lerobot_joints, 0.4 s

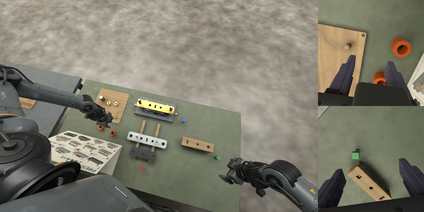R joints 85 58 -120 117 -59 -17 65, 350 -300 212, 0 0 -100, -98 18 0, 94. L joints 46 78 -112 107 -26 -24 36, 195 434 75, 0 0 -100, -94 -34 0, 54. Torso joints 613. Base. Camera 206 31 940, 30 20 -93, 56 -83 0
{"right_j1.pos": 85.0, "right_j2.pos": 58.5, "right_j3.pos": -120.4, "right_j4.pos": 117.1, "right_j5.pos": -59.1, "right_j6.pos": -17.4, "right_j7.pos": 64.6, "right_grip.pos": 100, "left_j1.pos": 45.9, "left_j2.pos": 78.2, "left_j3.pos": -112.0, "left_j4.pos": 107.4, "left_j5.pos": -26.4, "left_j6.pos": -23.7, "left_j7.pos": 36.4, "left_grip.pos": 57, "t1.pos": 612.7, "forward.pos": 0.0, "left.pos": 0.0, "turn_left.pos": 0.0}

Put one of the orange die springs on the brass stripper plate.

{"right_j1.pos": 85.0, "right_j2.pos": 58.4, "right_j3.pos": -120.4, "right_j4.pos": 117.1, "right_j5.pos": -59.2, "right_j6.pos": -17.5, "right_j7.pos": 64.6, "right_grip.pos": 100, "left_j1.pos": 40.3, "left_j2.pos": 85.2, "left_j3.pos": -114.9, "left_j4.pos": 106.5, "left_j5.pos": -16.1, "left_j6.pos": -19.2, "left_j7.pos": 27.8, "left_grip.pos": 57, "t1.pos": 612.7, "forward.pos": 0.3, "left.pos": 0.0, "turn_left.pos": 0.0}
